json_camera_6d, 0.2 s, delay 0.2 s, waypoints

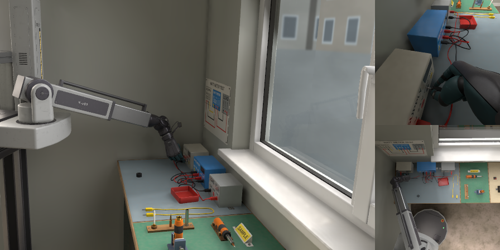R -24 187 2113, 46 70 54, 12 55 -82, 0, tips 14 38 122, 16 61 122, 7 33 71, -8 29 64, -17 31 57. Base. Camera 678, 4 -98 -22
{"arm": {"position": [-0.024, 0.187, 2.113], "rotation": [0.879, -0.446, -0.169, 0.122, 0.552, -0.825], "gripper": 0.000, "thumb": [0.014, 0.038, 0.122], "index": [0.016, 0.061, 0.122], "middle": [0.007, 0.033, 0.071], "ring": [-0.008, 0.029, 0.064], "little": [-0.017, 0.031, 0.057]}, "base": [0.000, 0.000, 0.000]}

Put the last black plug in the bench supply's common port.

{"arm": {"position": [-0.020, 0.186, 2.115], "rotation": [0.879, -0.444, -0.171, 0.118, 0.552, -0.825], "gripper": 0.001, "thumb": [0.020, 0.053, 0.117], "index": [0.018, 0.044, 0.117], "middle": [0.007, 0.033, 0.070], "ring": [-0.008, 0.029, 0.063], "little": [-0.016, 0.031, 0.058]}, "base": [0.000, 0.000, 0.000]}
